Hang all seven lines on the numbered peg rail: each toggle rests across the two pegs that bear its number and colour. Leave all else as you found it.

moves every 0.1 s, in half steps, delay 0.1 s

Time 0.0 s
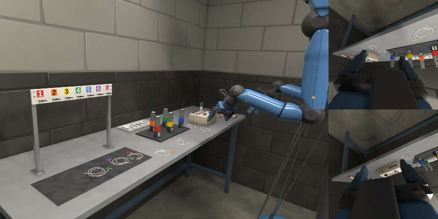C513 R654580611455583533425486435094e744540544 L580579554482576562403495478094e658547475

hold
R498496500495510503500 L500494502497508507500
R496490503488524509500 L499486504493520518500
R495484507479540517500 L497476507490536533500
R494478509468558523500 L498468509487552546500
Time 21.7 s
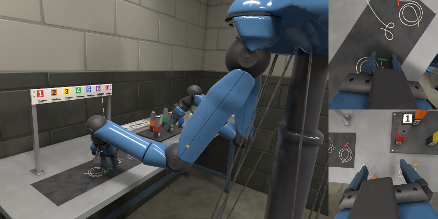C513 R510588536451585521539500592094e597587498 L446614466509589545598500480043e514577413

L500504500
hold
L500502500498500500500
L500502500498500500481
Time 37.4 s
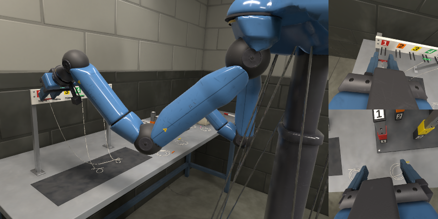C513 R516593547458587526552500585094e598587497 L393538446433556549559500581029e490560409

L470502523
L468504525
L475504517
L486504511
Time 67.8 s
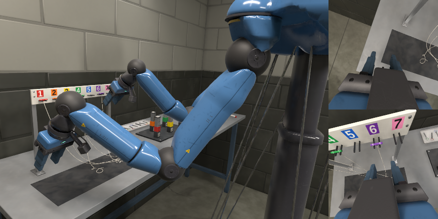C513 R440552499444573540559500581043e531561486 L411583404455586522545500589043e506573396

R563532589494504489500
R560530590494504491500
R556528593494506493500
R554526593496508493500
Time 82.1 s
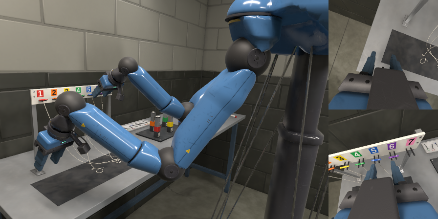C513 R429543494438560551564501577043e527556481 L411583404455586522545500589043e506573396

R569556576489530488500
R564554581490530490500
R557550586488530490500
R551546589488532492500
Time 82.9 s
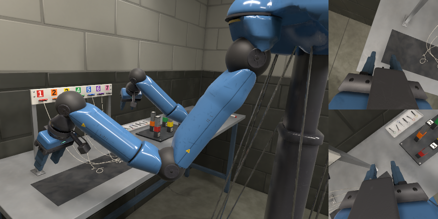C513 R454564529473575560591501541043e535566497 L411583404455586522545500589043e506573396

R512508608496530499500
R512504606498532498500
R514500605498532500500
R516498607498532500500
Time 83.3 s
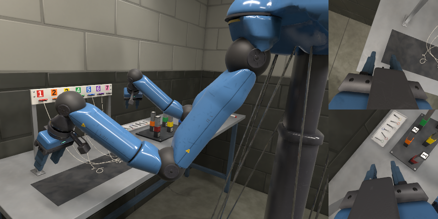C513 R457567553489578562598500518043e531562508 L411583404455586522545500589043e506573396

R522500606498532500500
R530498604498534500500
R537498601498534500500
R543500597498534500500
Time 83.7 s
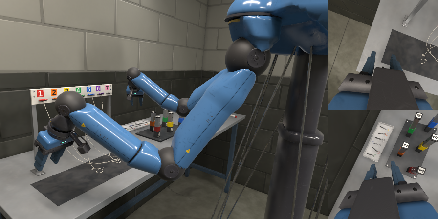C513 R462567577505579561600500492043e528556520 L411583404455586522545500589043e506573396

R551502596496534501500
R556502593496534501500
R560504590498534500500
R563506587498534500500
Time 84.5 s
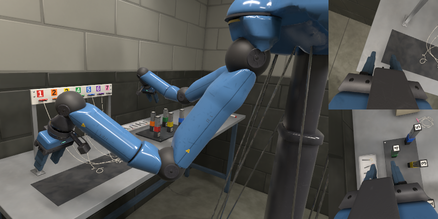C513 R488570616533582547582500443043e531545544 L411583404455586522545500589043e506573396

R580514569498536502500
R581516563498536502500
R581520557498536502500
R582522552498536502500
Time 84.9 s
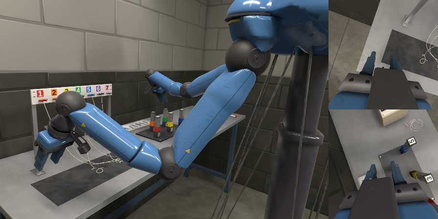C513 R505573631543583534563500422043e536539556 L411583404455586522545500589043e506573396

R585524546498536502500
R587528537498536502500
R590532528498538502500
R590536520501538504500
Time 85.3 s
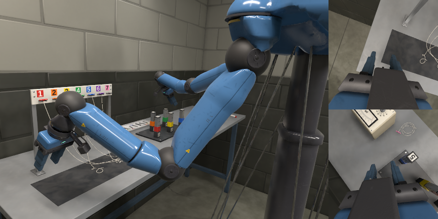C513 R524579641549585520538500408043e543534566 L411583404455586522545500589043e506573396

R590542510501536504500
R590546502498536502500
R591548493498536502500
R591552485500536502500
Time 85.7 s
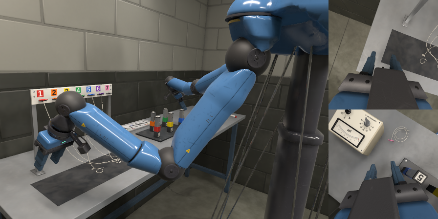C513 R544588644551586505511500401043e553536571 L411583404455586522545500589043e506573396

R587556478500534502500
R581554475500530502500
R566548476500526502500
R551542479500520502500
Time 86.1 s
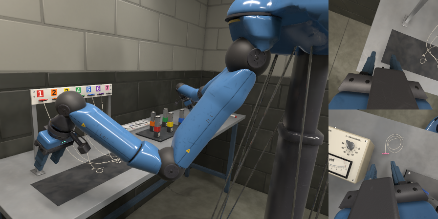C513 R563600639549587492485500401043e564547570 L411583404455586522545500589043e506573396

R530528486500512500500
R514518491500506500500
R505508497
hold
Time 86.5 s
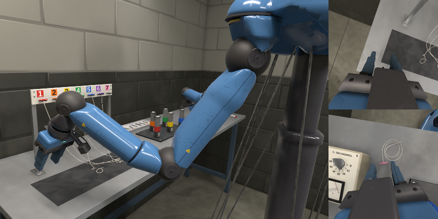C513 R571607636547587487474500403043e569551568 L411583404455586522545500589043e506573396

hold
R514514497
R526530497
R524536497
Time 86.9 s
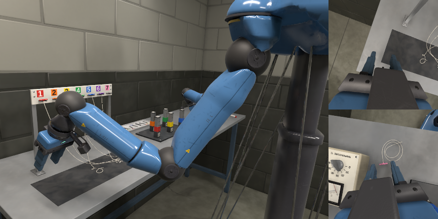C513 R572609636547587487474500403043e570552567 L411583404455587522545500589043e506573396

R512532498
R506524499
R502514500
hold
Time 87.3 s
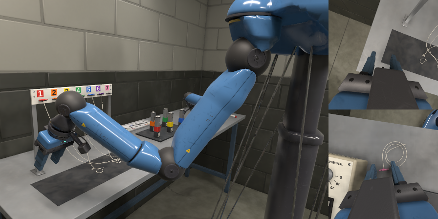C513 R576616635547587487474500403043e572553567 L411583404455586522545500589043e506573396

R500502500500500500481
hold
hold
hold
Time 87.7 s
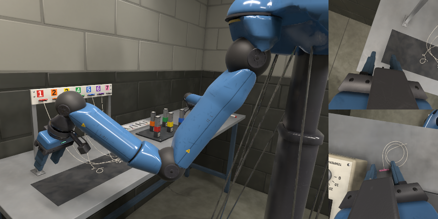C513 R576616635547587487474500403043e572553567 L411583404455586522545500589043e506573396

hold
hold
hold
hold
R507490496500494500494
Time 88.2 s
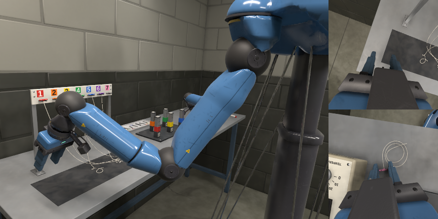C513 R576616635547587487474500403029e571553567 L411583404455586522545500589043e506573396

R516478490500486502500
R527474484501478504500
R534476477500472502500
R533482473500470502500
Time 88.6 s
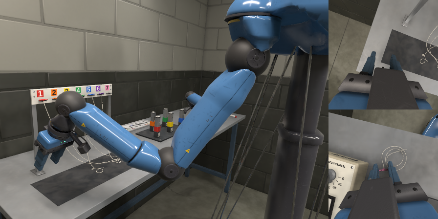C513 R579613633547588493484500401029e574561561 L411583405455587522545500589043e506573396

R529486472498468502500
R524488470498466502500
R520488467498466500500
R515488462500464500500
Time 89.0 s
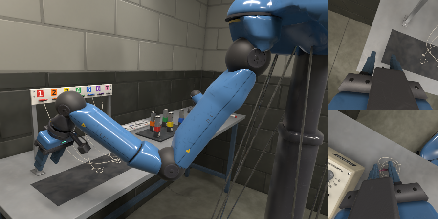C513 R585609627545589504509500400029e579571549 L411583404455586522545500589043e506573396

R510488459500464500500
R501490457500464500500
R493490455500464498500
R484490450500464498500
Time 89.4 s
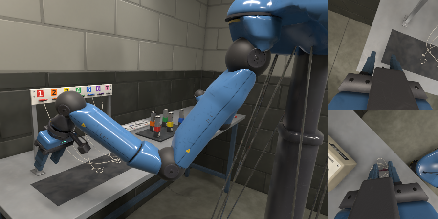C513 R587607618542589516536500407029e583579536 L411583404455586522545500589043e506573396

R474490446500464498500
R465490442501464496500
R457490440503464495500
R446490438503466495500
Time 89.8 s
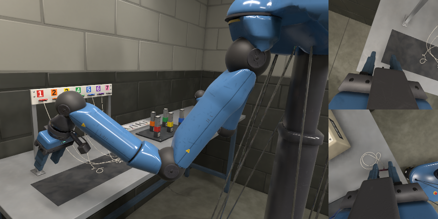C513 R582605608538589527558500418029e585584521 L411583404455587522545500589043e506573396

R438492435505466495500
R431492433505464495500
R426490430505464497500
R424488430505466497500
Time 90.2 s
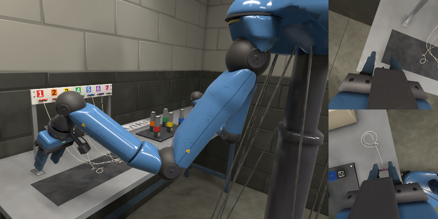C513 R567602592532586541580499440029e588586507 L411583404455587522545500589043e506573396

R422488430507468496500
R419490433508468498500
R417490434506468499500
R415488434506470499500
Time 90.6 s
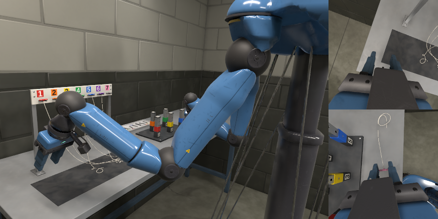C513 R550599577522582553592500462029e592587500 L411583404455587522545500589043e506573396

R415488434506468499500
R415486434504468499500
R413484434504468499500
R413482434504466501500
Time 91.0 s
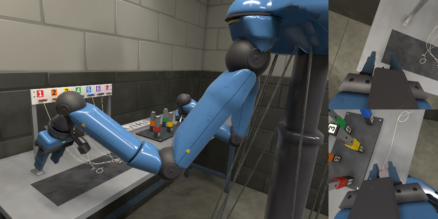C513 R531596562510579561599499485029e592587500 L411583404455587522545500589043e506573396

R413478434502464502500
R413472434500464502500
R412466439500464502500
R412460441502464502500
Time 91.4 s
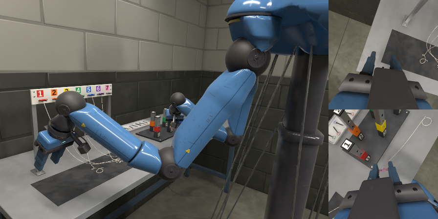C513 R513591548493577563599500512029e585587501 L411583404455587522545500589043e506573396

R415454444502464502500
R415448446504466501500
R416442450505468503500
R419438454505470505500
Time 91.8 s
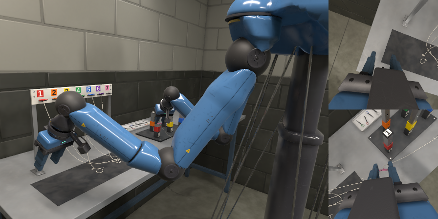C513 R494582536476576561593499538029e572585500 L411583404455587522545500589043e506573396

R421438455507472505500
R421436455509472506500
R420432457510474508500
R420430459508476509500
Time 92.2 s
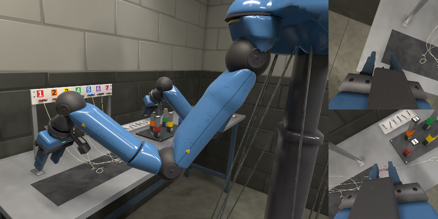C513 R476568526460571558582499557029e558580497 L411583404455587522545500589043e506573396

R422432461508476509500
R422432461510476510500
R423432463510476510500
R424432467508480511500
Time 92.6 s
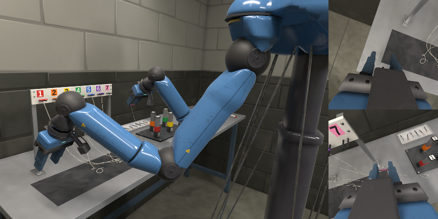C513 R458553517446564554571500571029e545573493 L411583404455587522545500589043e506573396

R428436470506482511500
R444452477504486509500
R461468488503492505500
R481484496
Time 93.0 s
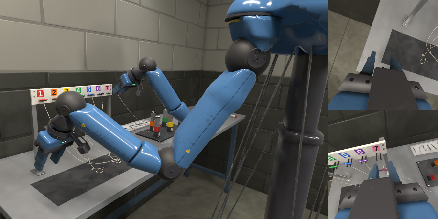C513 R443540511435557550561500580029e534565490 L411583404455586522545500589043e506573396

R496494499
hold
hold
hold
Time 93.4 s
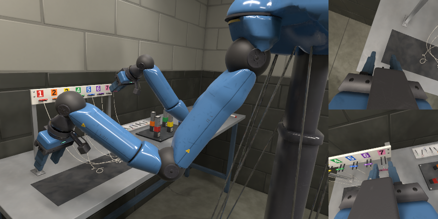C513 R440538510434556549559500580029e532563490 L411583404455586522545500589043e506573396

hold
hold
hold
hold
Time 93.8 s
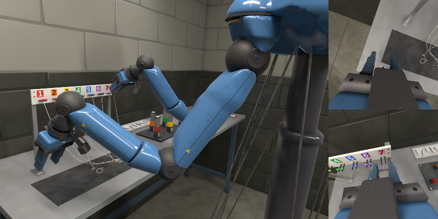C513 R440538510434556549560500580029e532563490 L411583404455587522545500589043e506573396

hold
hold
hold
hold
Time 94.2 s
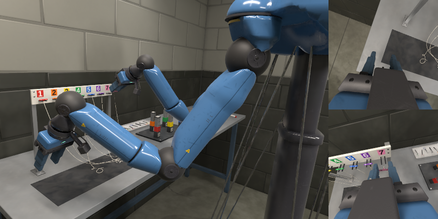C513 R440538510434556549560500580029e532563490 L411583404455586522545500589043e506573396

hold
hold
hold
hold
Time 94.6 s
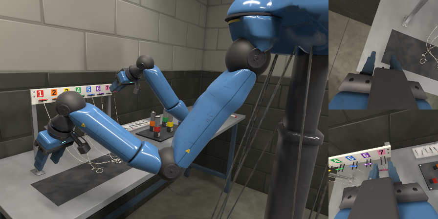C513 R440538510434556549560500580029e532563490 L411583404455586522545500589043e506573396

hold
hold
hold
hold
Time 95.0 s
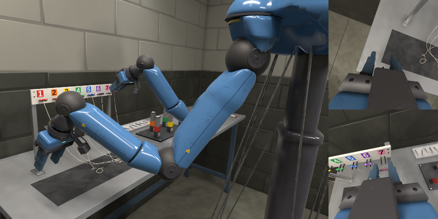C513 R440538510434556549560500580029e532563490 L411583404455586522545500589043e506573396

R484502512500498502500
R468504523
R468506523
R477506517
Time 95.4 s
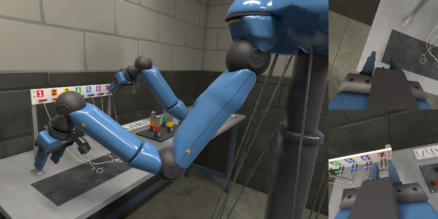C513 R437538513433556549559500581029e531563491 L411583404455586522545500589043e506573396

R488506509
R497504505500500500514
R500502502
hold
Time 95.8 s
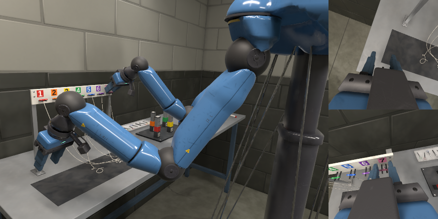C513 R433540515433556549559500581029e530562493 L411583404455587522545500589043e506573396

hold
hold
hold
hold
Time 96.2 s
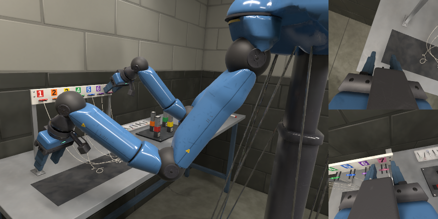C513 R433540515433556549559500581043e530562493 L411583404455587522545500589043e506573396

hold
hold
hold
hold
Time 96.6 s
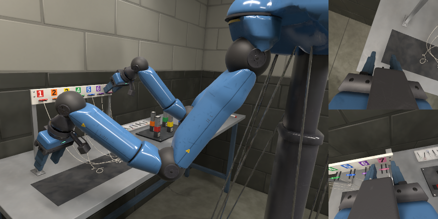C513 R433540515433556549559500581043e530562493 L411583404455586522545500589043e506573396

hold
hold
hold
hold
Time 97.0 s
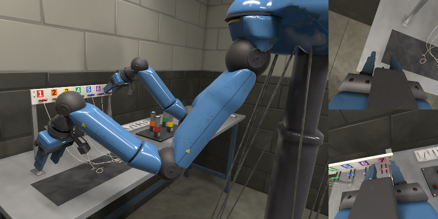C513 R433540515433556549559500581043e530562493 L411583404455587522545500589043e506573396

hold
hold
hold
hold
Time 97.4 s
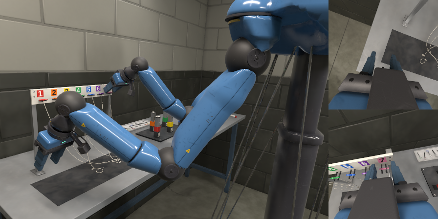C513 R433540515433556549559500581043e530562493 L411583404455586522545500589043e506573396

R518498488
R537498474
R558498457
R575500448
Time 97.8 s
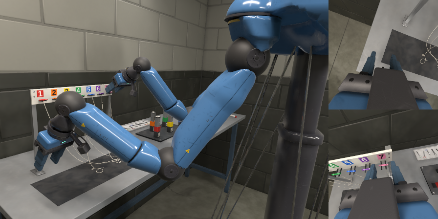C513 R437540513433556549559500581043e532563491 L411583404455587522545500589043e506573396

R580504444
R576508445
R562510456
R545510470
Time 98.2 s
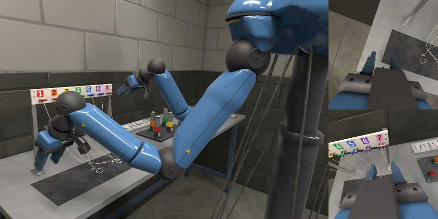C513 R453541501433556549559500581043e542570485 L411583404455586522545500589043e506573396

R523506485
R507502494
hold
hold
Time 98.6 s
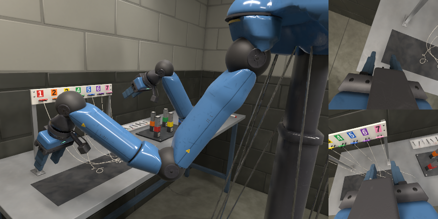C513 R460542496433556549559500581043e546572484 L411583404455586522545500589043e506573396

R500498500
hold
hold
hold
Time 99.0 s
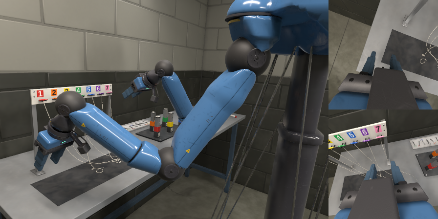C513 R459542496433556549559500581043e545572483 L411583404455586522545500589043e506573396

hold
hold
hold
hold
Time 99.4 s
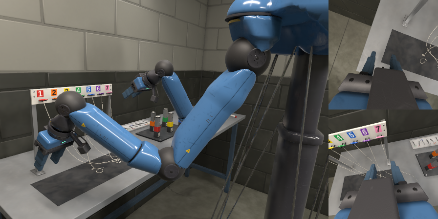C513 R459542496433556549559500581043e545572483 L411583404455586522545500589043e506573396

done
